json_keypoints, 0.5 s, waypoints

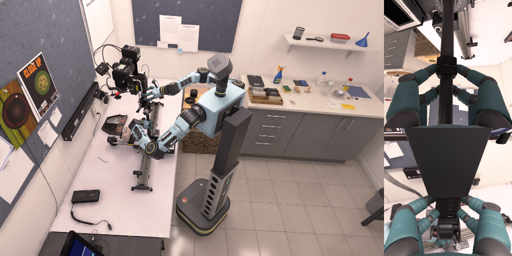R 510 215 550, 78 44 -45, 50 -87 1, 32, tips 19 -24 129, 19 25 130, -19 25 130, -19 -24 130. L 510 202 277, 30 -74 -60, 92 39 -2, 28, tips 19 20 129, 19 -24 132, -19 -6 126, -19 3 124. Base. Camera -535 975 1461, 46 -57 -68, -73 -68 8
{"right": {"points": [416.3, 161.8, 603.9, 496.6, 237.7, 550.2, 522.6, 192.1, 550.5], "thumb": [18.7, -23.9, 129.1], "index": [18.6, 24.8, 129.9], "middle": [-18.6, 24.6, 129.8], "ring": [-18.6, -24.0, 129.8]}, "left": {"points": [474.1, 291.1, 349.1, 531.9, 211.3, 276.7, 488.0, 193.0, 277.5], "thumb": [18.9, 19.7, 128.9], "index": [18.6, -24.1, 131.9], "middle": [-18.6, -6.1, 126.4], "ring": [-18.6, 2.9, 123.7]}, "base": [0.0, 0.0, 0.000]}

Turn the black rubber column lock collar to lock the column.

{"right": {"points": [416.1, 159.9, 608.1, 499.5, 232.4, 557.7, 519.0, 200.4, 557.8], "thumb": [18.9, 9.7, 110.6], "index": [18.6, -25.5, 93.9], "middle": [-17.6, -25.6, 93.7], "ring": [-18.6, 26.0, 93.8]}, "left": {"points": [472.3, 293.7, 352.5, 531.4, 214.9, 278.3, 478.1, 195.4, 278.4], "thumb": [18.9, 25.1, 129.2], "index": [18.6, -30.1, 132.2], "middle": [-18.6, -14.5, 127.8], "ring": [-18.6, 12.1, 125.2]}, "base": [0.0, -0.1, 0.000]}
